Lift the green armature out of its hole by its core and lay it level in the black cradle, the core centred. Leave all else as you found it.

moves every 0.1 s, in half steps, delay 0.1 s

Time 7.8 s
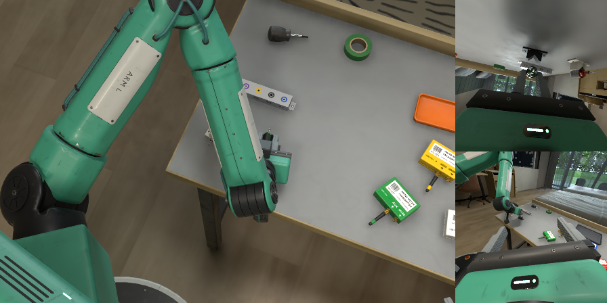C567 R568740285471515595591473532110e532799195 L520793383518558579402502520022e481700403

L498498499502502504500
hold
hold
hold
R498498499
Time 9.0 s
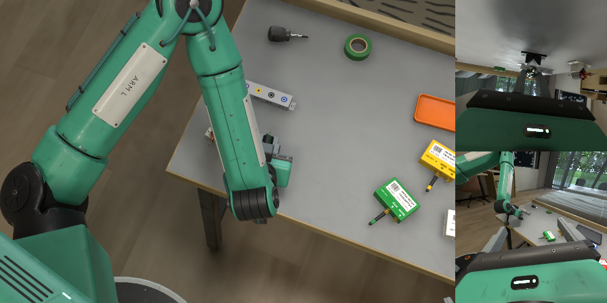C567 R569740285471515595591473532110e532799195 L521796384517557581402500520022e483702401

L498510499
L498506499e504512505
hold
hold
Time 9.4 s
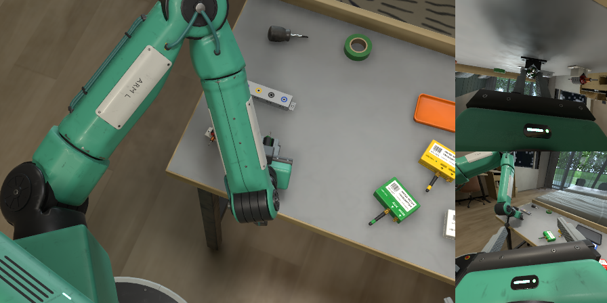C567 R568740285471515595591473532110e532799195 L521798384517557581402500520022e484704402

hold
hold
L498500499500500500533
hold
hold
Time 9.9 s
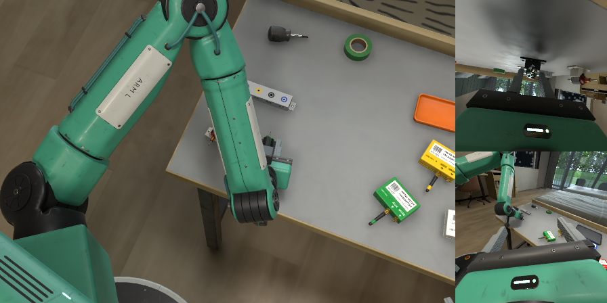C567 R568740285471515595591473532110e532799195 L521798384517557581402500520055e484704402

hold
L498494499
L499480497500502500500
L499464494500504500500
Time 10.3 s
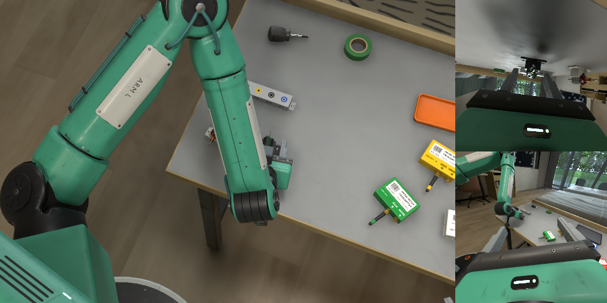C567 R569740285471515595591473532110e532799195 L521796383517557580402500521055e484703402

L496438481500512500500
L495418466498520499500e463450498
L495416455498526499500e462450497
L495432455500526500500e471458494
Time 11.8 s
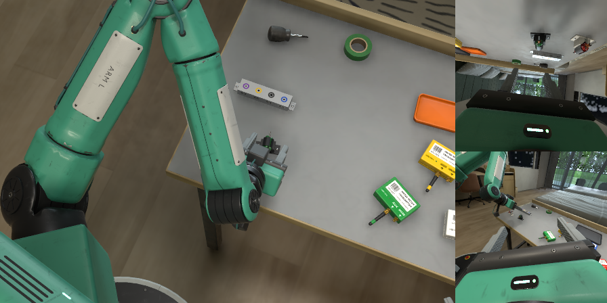C567 R568740285471515595591473532110e532799195 L520776373534557575409500541055e474689401

done
